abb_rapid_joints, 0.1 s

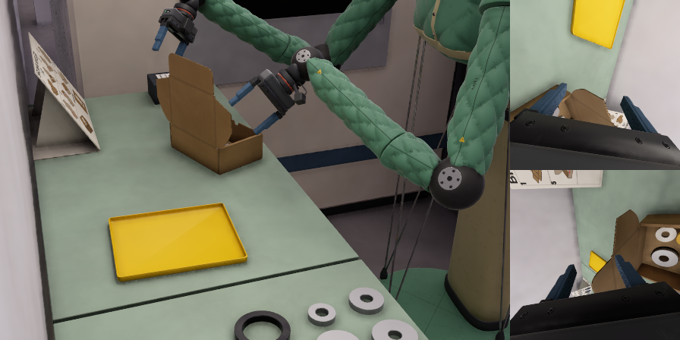R joints 27 15 -6 100 48 -86 71, 867 -194 290, 45 57 -69, -61 -37 -70, 71. L joints 21 28 -51 123 -13 -88 151, 679 80 202, 79 11 -60, 60 6 80, 99. Torso joints 885. Base. Camera 928 1638 875, -15 -87 -47, -99 17 1
T_ROB_R: MoveAbsJ [26.8,15.1,-6.4,100.2,48.4,-86.2,71.4], vmax, fine, tool0;
T_ROB_R: g_MoveTo 71.2;
T_ROB_L: MoveAbsJ [21.1,28.2,-51.3,123.1,-12.9,-87.7,150.9], vmax, fine, tool0;
T_ROB_L: g_MoveTo 99.1;
Set_torso [884.9];
Set_base [0.0,0.0,0.0];

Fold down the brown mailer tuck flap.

T_ROB_R: MoveAbsJ [25.4,13.7,-7.8,102.6,46.4,-85.9,73.3], vmax, fine, tool0;
T_ROB_L: MoveAbsJ [21.8,29.2,-49.4,121.2,-12.9,-85.2,152.4], vmax, fine, tool0;
Set_base [-0.1,0.1,0.0];
